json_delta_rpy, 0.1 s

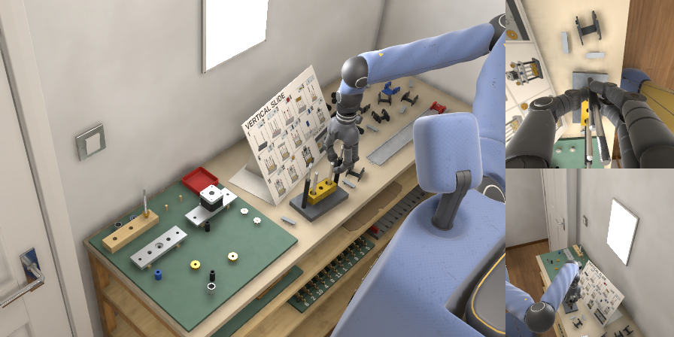R 552 -410 972, -5 3 -100, -100 9 5, 0, tips 0 -13 176, 15 9 177, -15 11 178. Base. Camera -219 916 2334, 47 -56 -68, -73 -69 6

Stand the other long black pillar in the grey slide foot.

{"arm": {"position": {"x": 0.0, "y": 0.2, "z": -1.2}}}
